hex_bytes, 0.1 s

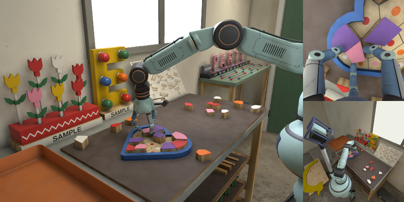R -24 427 939, 11 98 14, -59 17 -79, 52, tips 0 -34 146, 29 17 147, -30 17 147. Base. Camera 481, 0 31 95, 100 2 0

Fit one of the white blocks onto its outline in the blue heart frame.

8067F97E1800800800A19800800800800800800800800800800800800
